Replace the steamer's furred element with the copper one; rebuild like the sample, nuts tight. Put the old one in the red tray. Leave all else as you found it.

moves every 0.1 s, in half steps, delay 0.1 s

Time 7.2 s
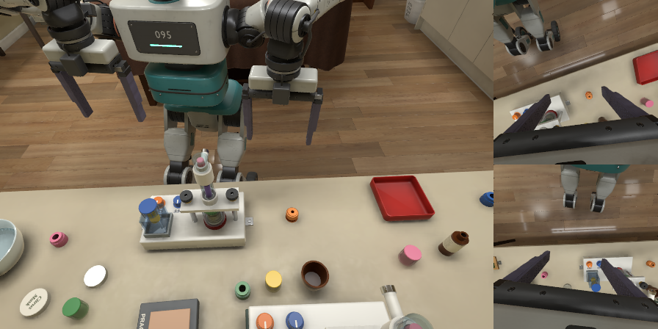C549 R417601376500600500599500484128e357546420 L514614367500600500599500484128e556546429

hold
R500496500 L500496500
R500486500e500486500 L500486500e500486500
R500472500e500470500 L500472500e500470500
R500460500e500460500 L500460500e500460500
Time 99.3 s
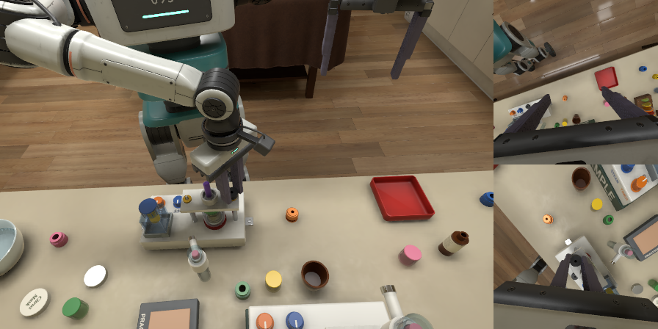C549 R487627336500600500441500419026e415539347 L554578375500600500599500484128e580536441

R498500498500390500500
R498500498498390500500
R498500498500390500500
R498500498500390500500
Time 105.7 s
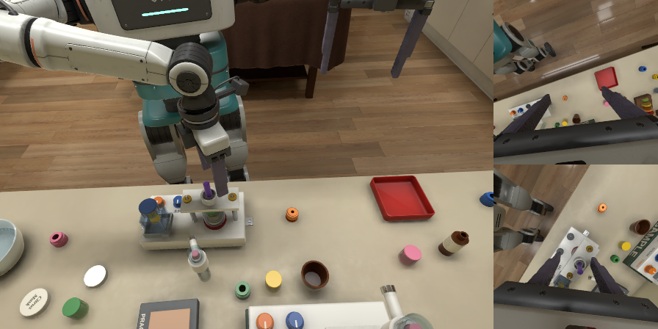C549 R476620340500600500538500408075e404535344 L554577376500600500599500484128e580535441

R483534471500558500500
R490542484500530500500
R496540496500510500500
R500528500
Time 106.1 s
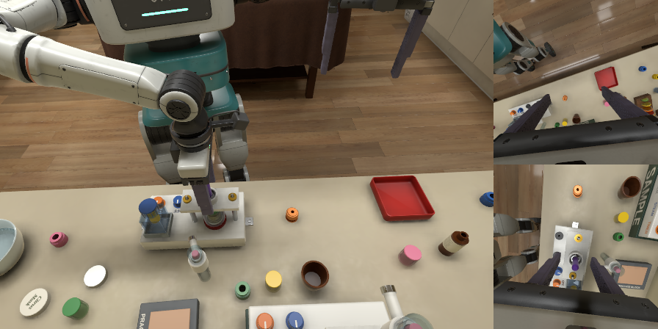C549 R473628335500600500503500400075e402538343 L554577375500600500599500484128e580535441

R500514500
hold
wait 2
R502500500
hold
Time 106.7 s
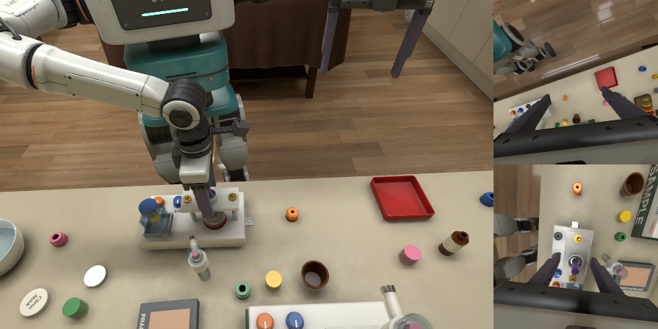C549 R473631335500600500503500400075e402540343 L554577376500600500599500484128e580535441

R500500500
hold
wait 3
R500504500
hold
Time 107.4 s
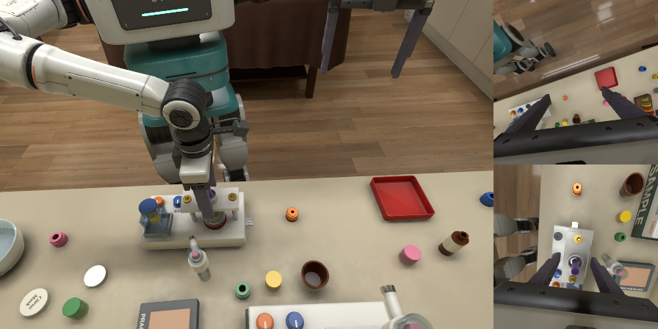C549 R473631335500600500503500400075e402540343 L554577376500600500599500484128e580535441

hold
hold
R500502500500500500478 L500500500500500500460
R502502500 L500500500500500500460
L500500500500500500460
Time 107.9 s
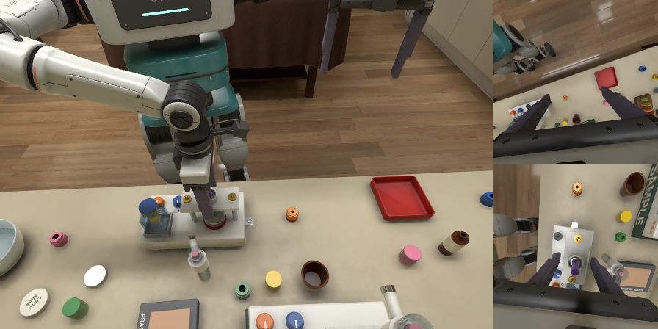C549 R473632335500600500503500400073e402541343 L554577376500600500599500484128e580535441

hold
hold
L500500500500500500468
R500500500500500500493
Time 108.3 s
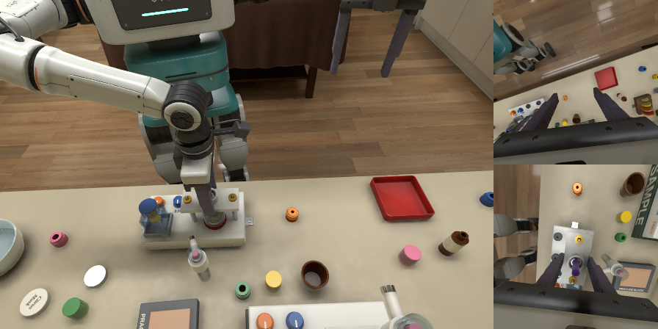C549 R474632335500600500503500400057e402541343 L554577376500600500599500484078e580535441

R500500500500500500504
R500498500
R500492500
R500484502 L496500498
R500480502 L484500492502498500500
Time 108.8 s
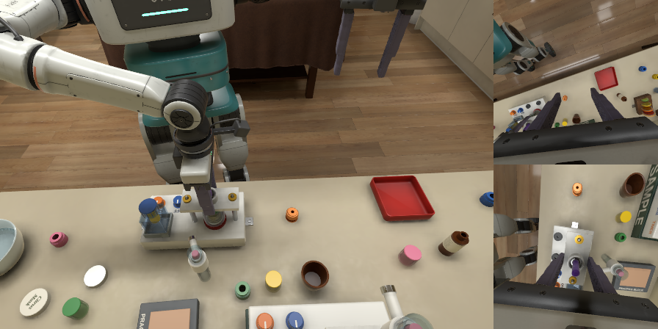C549 R474631335500600500503500400057e402541343 L554577375500600500599500484075e580535441

R500476500 L464504483502494500500
R500472498500498500500 L441512470504486500500
R498464500 L423520462508478500500
R494456502 L415528460512466500500e470468421
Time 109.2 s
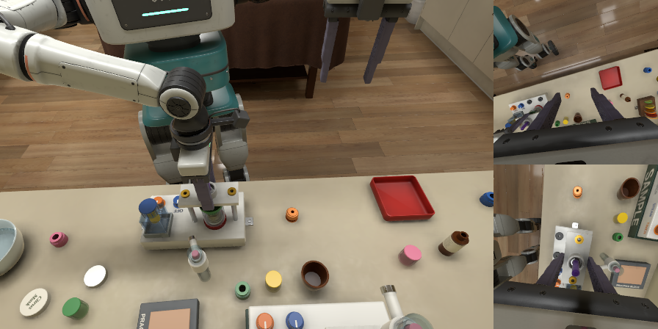C549 R474625335500600500504500400057e401538343 L544579371500600503600500492075e579532435

R482454503 L415534462514456500500
R464462507 L417536462514452502500
R444472508e446472500 L419538464516448504500
R426482512e430472504 L421538466516444506500
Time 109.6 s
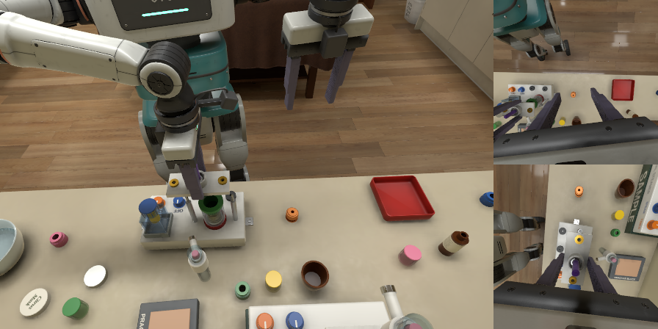C549 R468616337501600500504500400057e396533344 L525586362497599513597500524075e571527417

R416490516e422482506 L423540466514444508500
R414496516 L425542468514444510500
R416498516500502502500 L425542466514442512500
R414500516 L427544464514442514500e481518467
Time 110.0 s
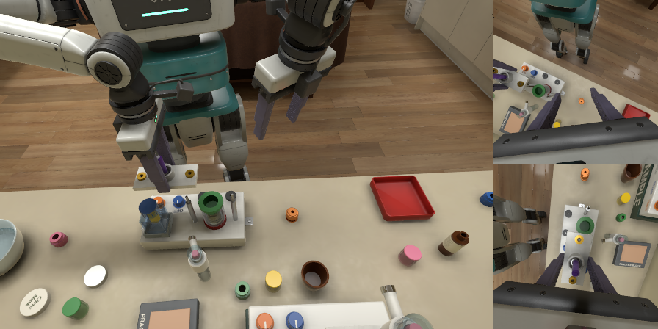C549 R450614340501600500503500400057e379529345 L509595355483596521578500563075e564528403

R414502516 L427546464512442516500
R414502516 L427546464508442516500
R414504516 L427550464508444516500
R416504516 L427554462505446518500
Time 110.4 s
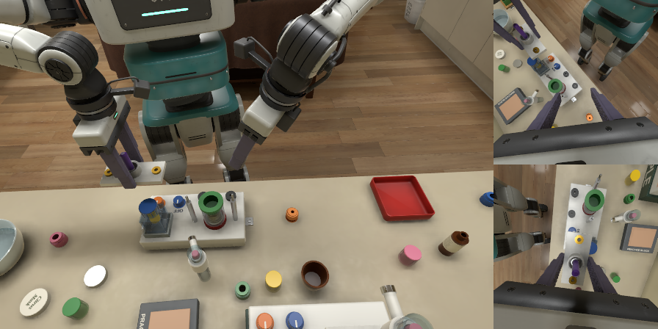C549 R430615343501600499503499400057e360529350 L492605347464591518544500590075e560534396

R416504514 L429558460503448518500e496530488
R416504516 L431564462502452516500
R424502514 L439568466500460512500
R440502510e447512542 L457574475498472508500
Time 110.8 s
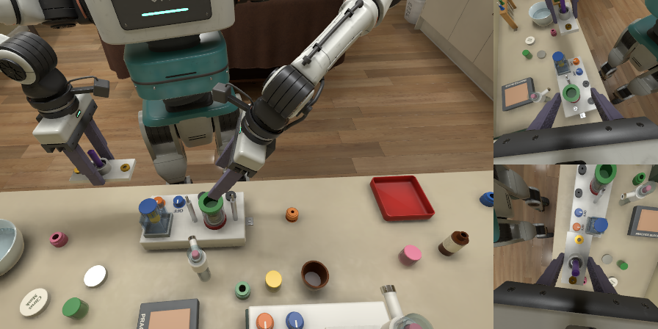C549 R412616346501600499503499400057e341533359 L477619338448586505507499600075e558541392

R456502507e465508531 L476580483498484506500
R474500505e477506519 L492590492
R486500504 L500588498
L502572502
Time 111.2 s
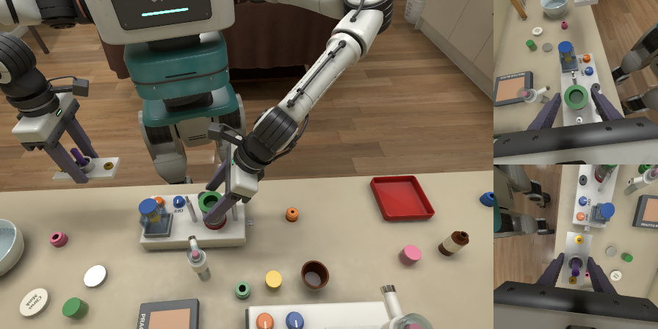C549 R404616348500600500503500400057e332535367 L472637335445584499497499600075e555550388

R498498500 L500548500
L500528498
L500514500
L502506500
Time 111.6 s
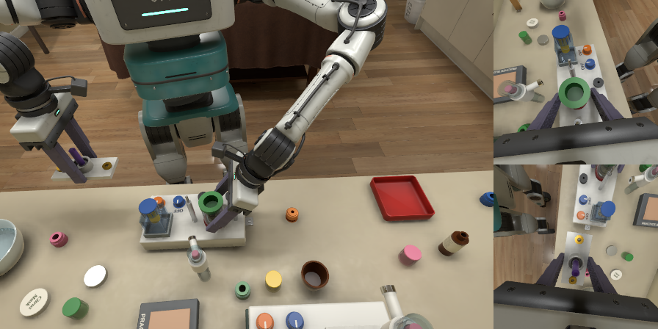C549 R403616348500600500503500400057e332536368 L472647335445584499497500600075e553558387

hold
hold
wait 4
L500502502
L500504502
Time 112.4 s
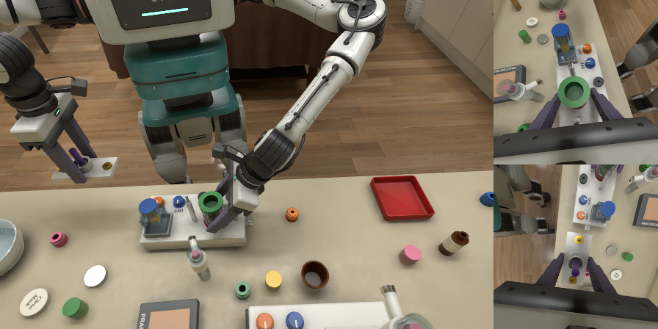C549 R403616348500600500503500400057e332536368 L472647335445584499497500600075e553558387

hold
hold
L500500498500500500475
hold
hold
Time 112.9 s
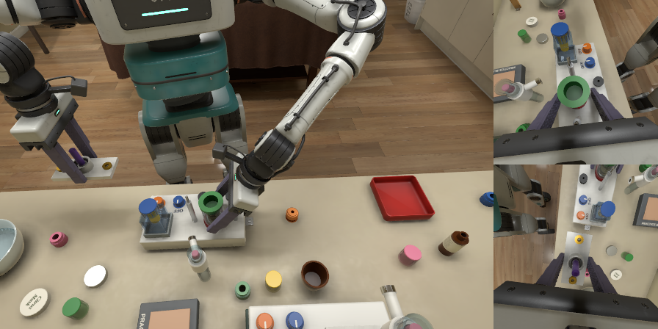C549 R403616348500600500503500400057e332536368 L472648335446584499497500600075e553558387

hold
hold
hold
hold
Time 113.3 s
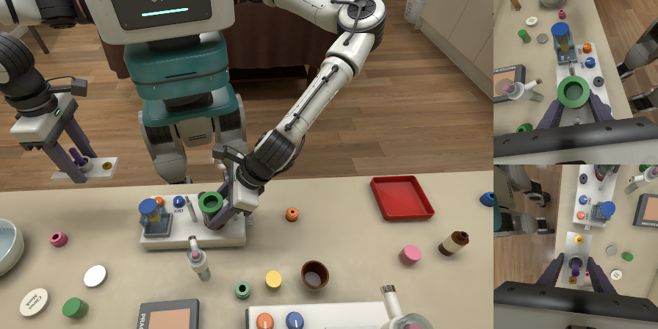C549 R403616348500600500503500400057e332536368 L472648335445584499497500600054e553559387

L500496502500500500494
L500488502
L500480500
L500474500e504478500
Re502498500 L500456500
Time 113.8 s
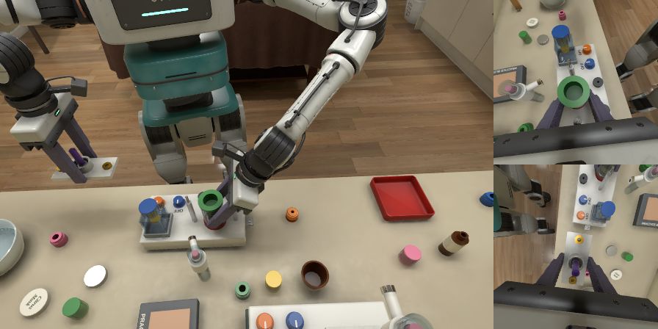C549 R403616348500600500503500400057e332536368 L472646335446584498497500600053e554557388

L500436500
L502416498
L506408500
L514398494
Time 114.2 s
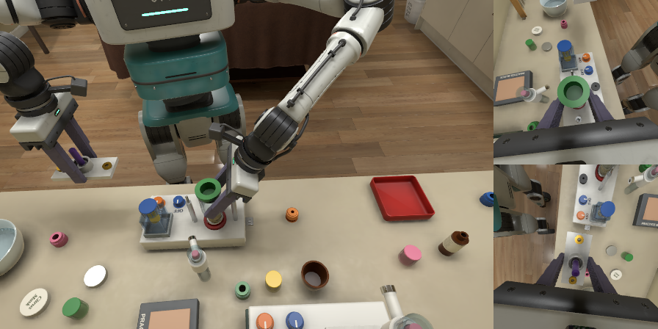C549 R403616348500600500503500400057e332535368 L472633335446584498497500600053e555548389

L524400491
L536416487
L547438483
L557466482
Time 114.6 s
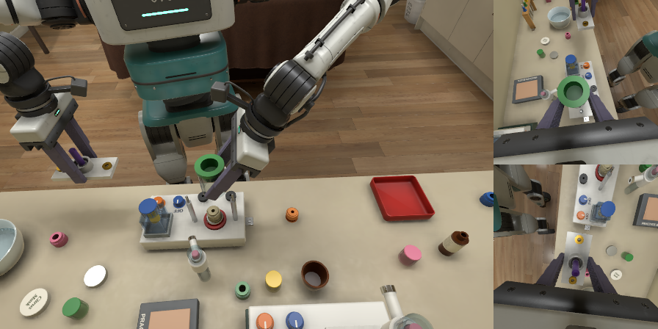C549 R403616348500600500503500400057e332535368 L478612333446584498497500600053e558540393

L561492480
L567524478e512516508
L569548476e508524504
L565570478
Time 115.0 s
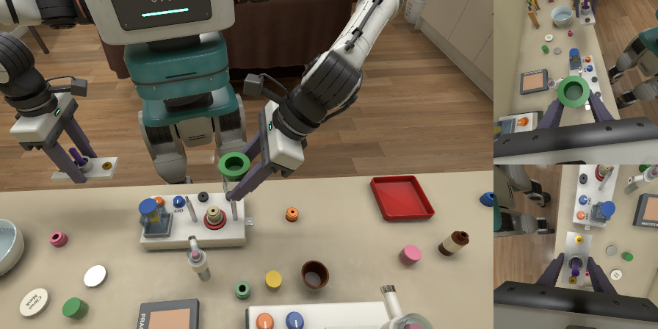C549 R403616348500600500503500400057e332535368 L491610329445584499497500600053e561541396

L557584480
L545594483
L534598487
L526600491e486550490
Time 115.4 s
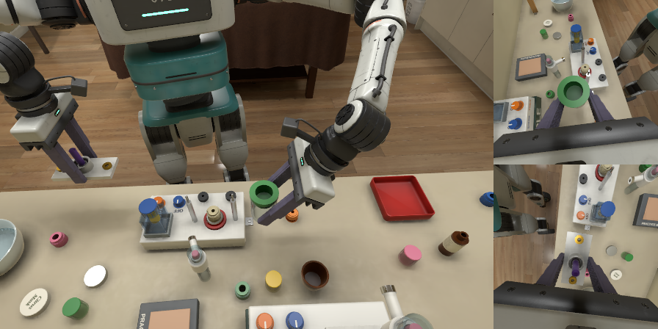C549 R403616348500600500503500400057e332535368 L503627325445584499498499600053e561551395

L520602493e482552489
L514596496e480550491
L508584498e480548493
L504564498e480536493
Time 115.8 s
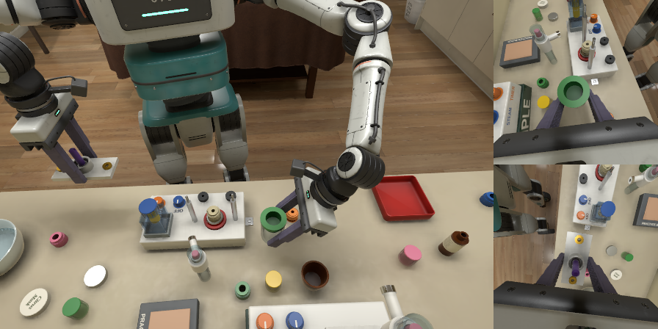C549 R403616348500600500503500400057e332535368 L508650323445584499497500600053e557564392

L502544500
L500526500
L500516500
L500510500
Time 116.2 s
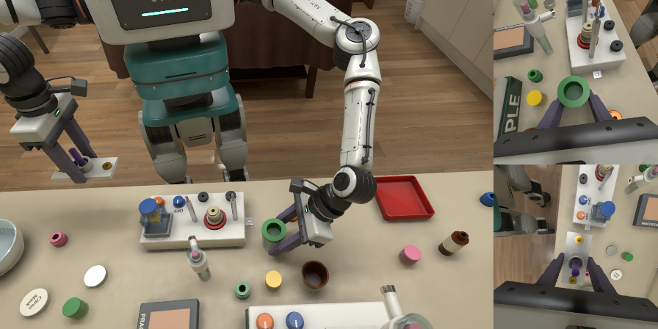C549 R403616348500600500503500400057e332535368 L509660323445584499497500600053e554570391

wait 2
L500504500500500500519
hold
L500502500
hold
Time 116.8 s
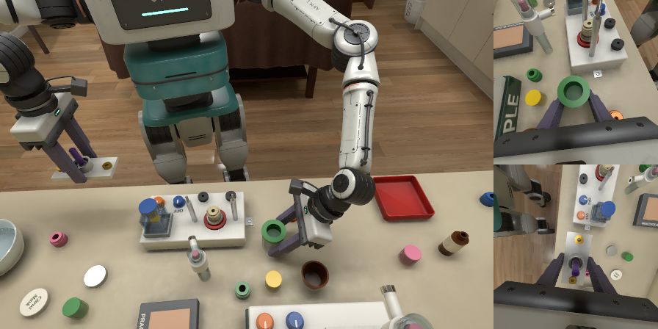C549 R403616348500600500503500400057e332535368 L508661323445584499497500600053e553571390

hold
hold
hold
L500490500
L500474500
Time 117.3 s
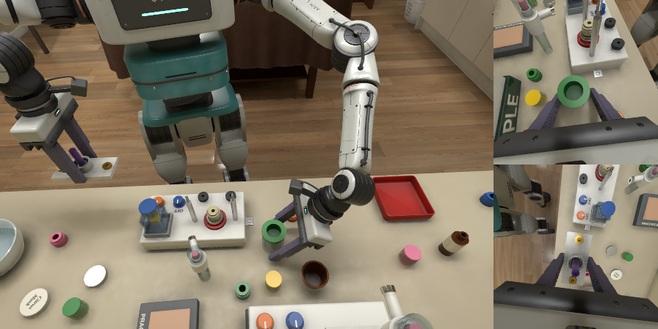C549 R403616348500600500503500400057e332535368 L508662323445584499497500600072e553571390

L500448500
L500424500
L498408500e524442511
L496404502500500498500e522436513
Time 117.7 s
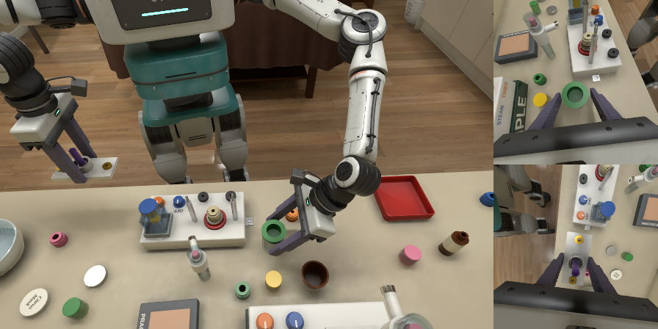C549 R403616348500600500503500400057e332535368 L508651323446584498497500600072e557565392

L484412508500504492500e512438506
L468424513500510486500e498442496
L451442519501514480500e482442483
L439458522501516474500
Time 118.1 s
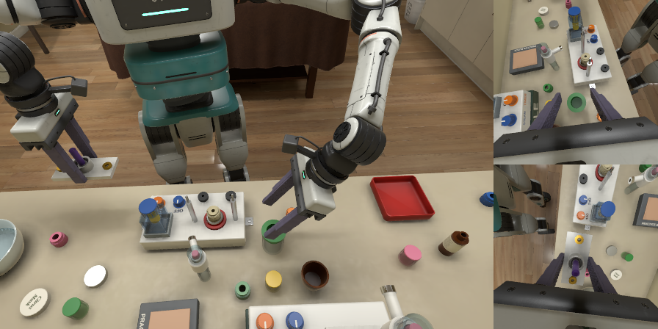C549 R403616348500600500503500400057e332535368 L505632324451587499500501600072e560551393

L433474524499518470500
L433486524497520470500
L433500524495520470500
L433514522495520470500e425462460
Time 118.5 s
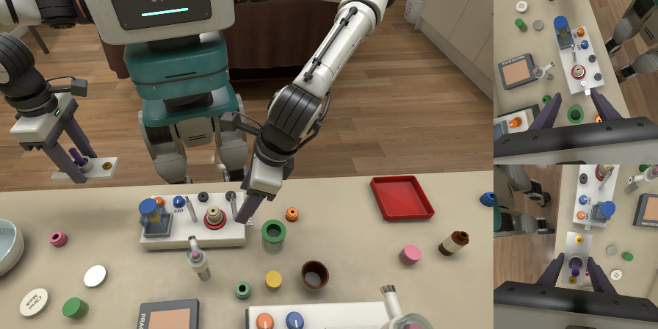C549 R403616348500600500503500400057e332535368 L491625329471596504514500599072e551539387

L437532520495518470500
L443550518493516474500
L458566515495512480500
L474574509496508488500
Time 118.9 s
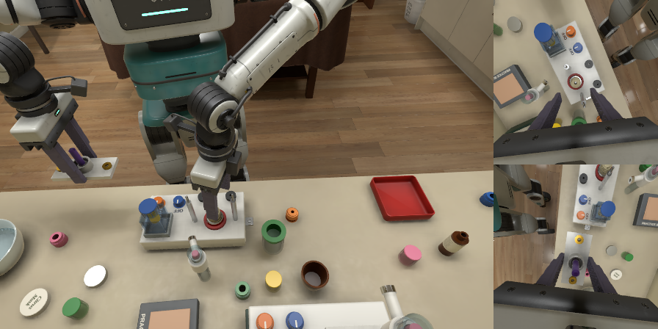C549 R403616348500600500503500400057e332535368 L477632334493600502527500596072e534534378

L486568504498506494500
L494552502
L500536500498500500500e492514496
L500520498
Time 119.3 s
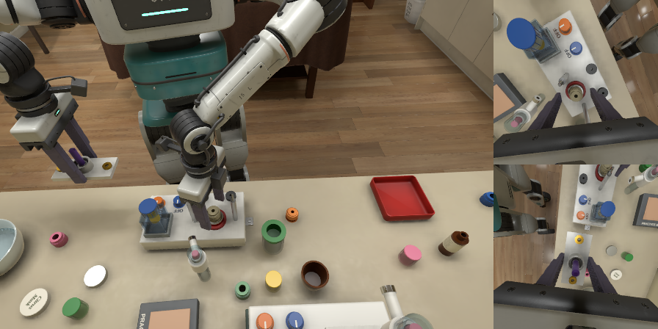C549 R403616348500600500503500400057e332535368 L473646335500600501532499595072e526542374

L500510500
hold
hold
hold
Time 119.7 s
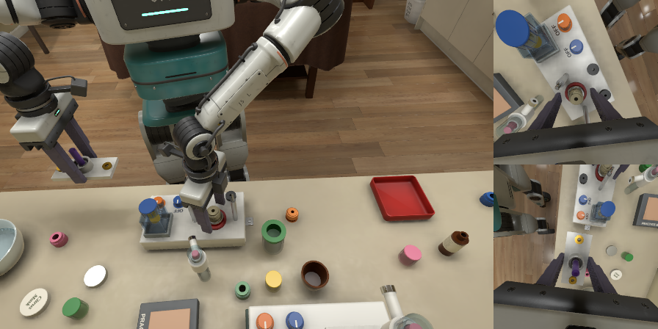C549 R403616348500600500503500400057e332535368 L473649335500600500531500595072e525542374

hold
L500500500500500500460
L500500500500500500460
L500500500500500500460
hold
L500498502500500500460
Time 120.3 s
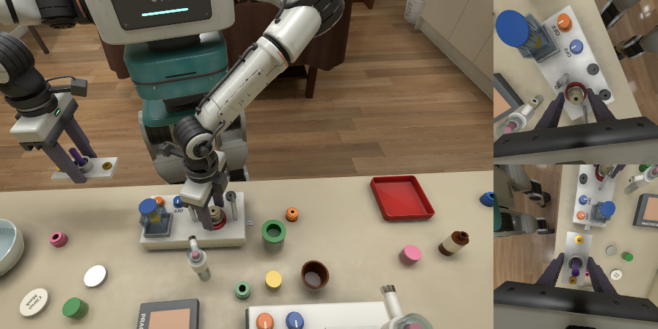C549 R403616348500600500503500400057e332535368 L473649335500600499531501595047e525542374

L500498502500500500464
hold
hold
hold
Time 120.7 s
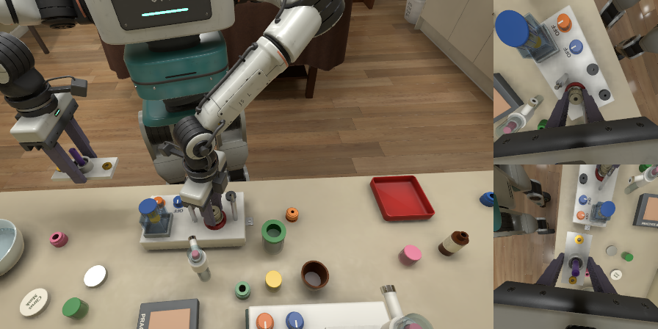C549 R403616348500600500503500400057e332535368 L473649335500600500531500595033e525542374

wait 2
L500490500
L500484500
L500474500
L500464500
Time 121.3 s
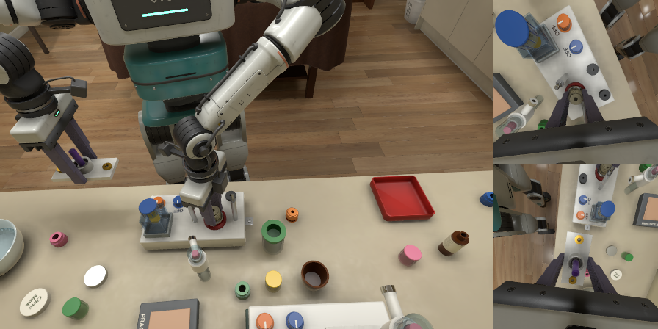C549 R403616347500600500503500400057e332535368 L473649335500600500532500595032e525542374

L498454498500500500500
L500438498
L504398498
L514400504e519444519
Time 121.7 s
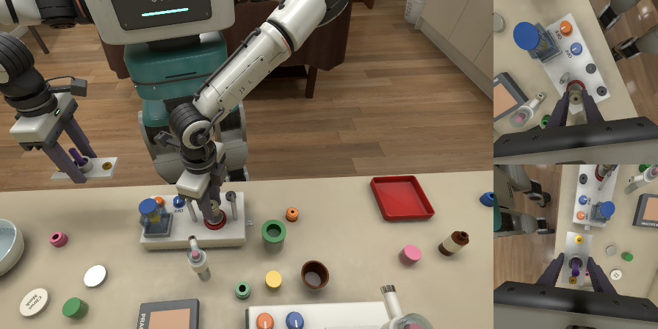C549 R403616348500600500503500400057e332535368 L473639335500600500532500595032e527539375

L534418505502502500500e533450527
L556424510502506500500e551456535
L582432512500506500500e569462546
L602448517500508500500e577474552
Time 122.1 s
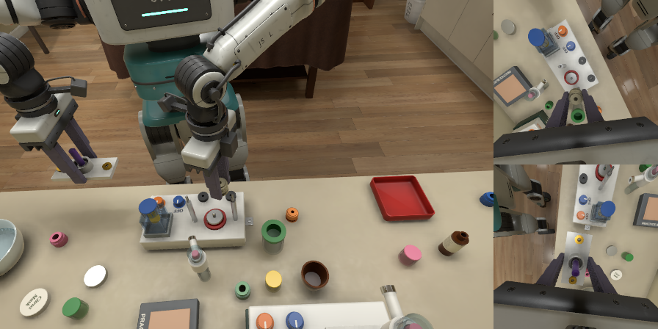C549 R403616348500600500503500400057e332535368 L482620337500600500534501594032e535527381

L613470519502510500500e580490556
L616484517502510500500e576500558
L618494517502510498500e570506560
L619500519500512498500e564512560
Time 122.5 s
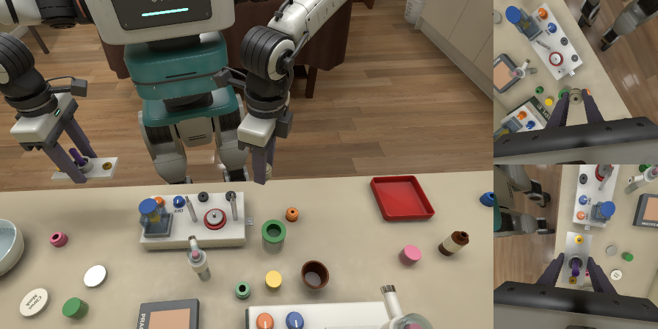C549 R403616348500600500503500400057e332535368 L507614340499600500541501591032e553524394

L619500519500512498500e560514562
L617498519500512498500e554516562
L618500517500514498500e546518559
L618500517500514500500e544532557
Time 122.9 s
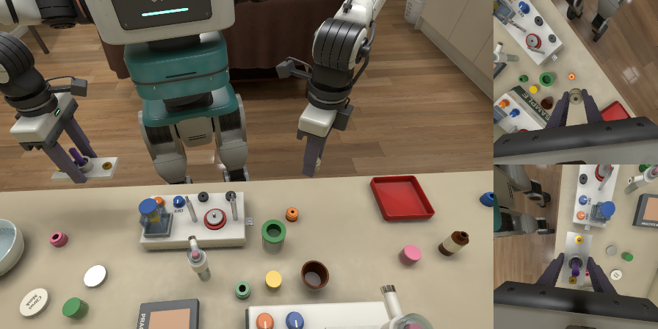C549 R403616348500600500503500400057e332535368 L533614345499600500549501587032e566527408

L618500517500514500500e540538555
L619500519500514498500e531528549
L619500519500512498500e521518541
L617502519500512498500
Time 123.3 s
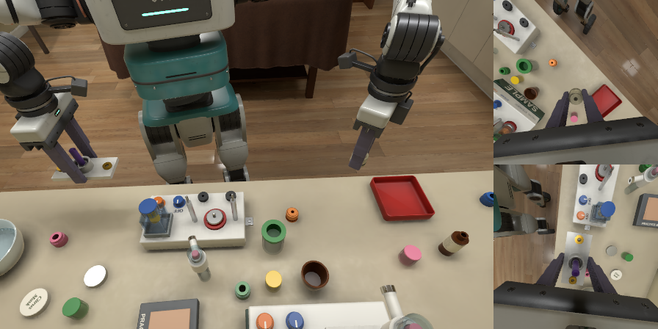C549 R403616348500600500503500400057e332535368 L560614349499600500558501581032e575534420

L616508517500512498500
L614520517500512498500
L608540515500510498500
L594558513500508498500e502522494
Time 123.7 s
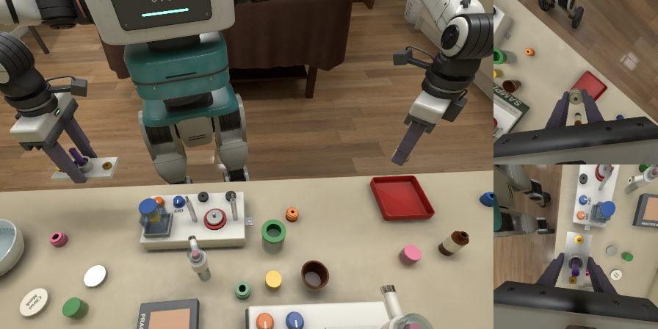C549 R403616348500600500503500400057e332535368 L585618353499600500565501576032e578538427

L572580510500508498500e502534488
L546596505500508498500
L522604503
L506596498498504498500
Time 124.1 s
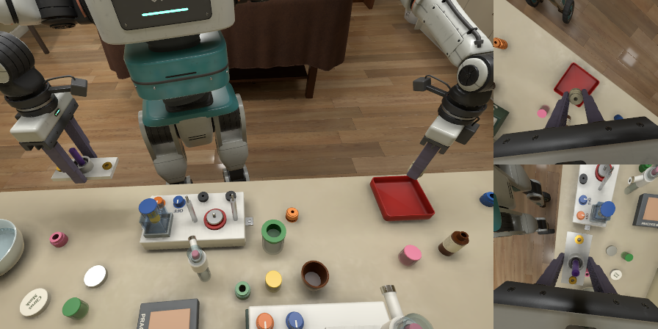C549 R403616348500600500503500400057e332535368 L599636355499600501569500572032e578546424

L500572500
L498548500
L500528498
L500516498
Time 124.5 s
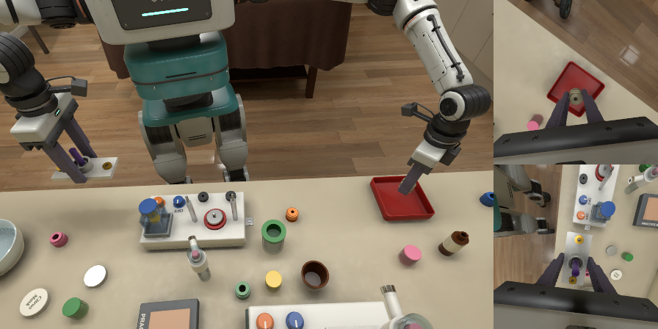C549 R403616348500600500503500400057e332535368 L599651355500600500570500571032e578553421

hold
hold
hold
L500510500
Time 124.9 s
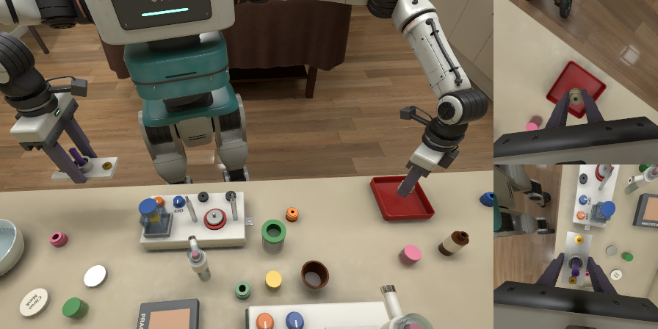C549 R403616348500600500503500400057e332535368 L599652355500600500570500571032e577554420

L500524500
L500536500
L500542500
L500536500
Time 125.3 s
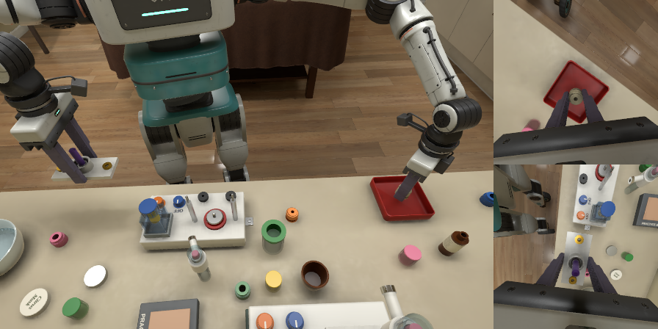C549 R403616348500600500503500400057e332535368 L599658355500600500570500571032e576557419

L500524500
L500514500
L500510500
hold
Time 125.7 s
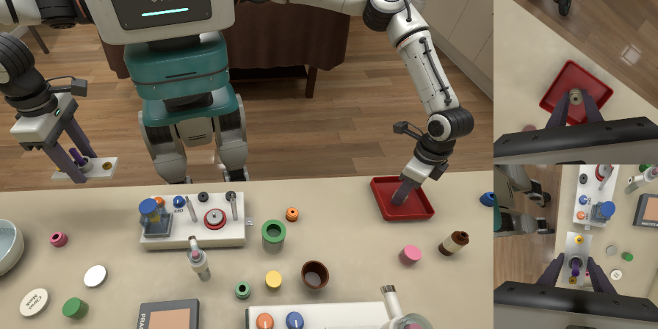C549 R403616348500600500503500400057e332535368 L599663355500600500570500571032e575560417

L500502500
hold
hold
L500502500500500500522
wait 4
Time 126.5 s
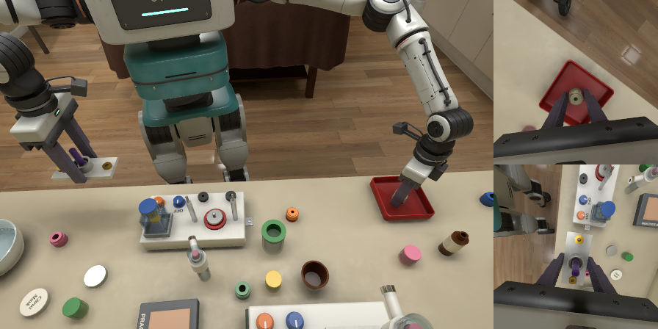C549 R403616348500600500503500400057e332535368 L599664355500600500570500571051e575560417

hold
L500490500e500488498
L500476500
L500450500
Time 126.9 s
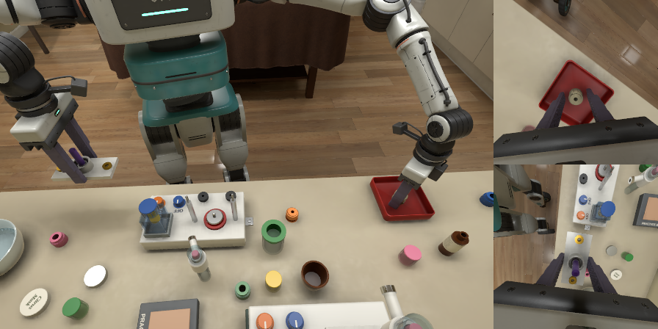C549 R403616348500600500503500400057e332535368 L599663355500600500570500571054e575559416

L500420502
L494396500
L484386498e509448528
L466392495
